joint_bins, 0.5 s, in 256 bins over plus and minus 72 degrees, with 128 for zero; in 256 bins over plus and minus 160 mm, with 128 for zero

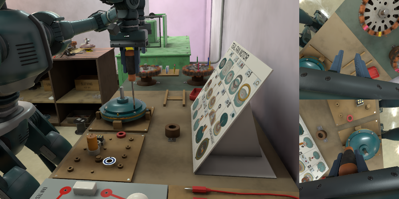R joints 135 3 -129 88 -39 67 150, 442 -3 199, 0 -1 -100, -100 5 0, 29. L joints 99 70 -81 109 99 -106 -15, 405 343 195, 0 0 -100, 82 57 0, 30. Torso joints 333. Base. Camera 616 -747 386, -15 92 -36, 99 14 -5

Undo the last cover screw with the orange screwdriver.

125 128 127 130 125 125 125 1 128 128 128 128 128 128 128 69 128 128 128 128
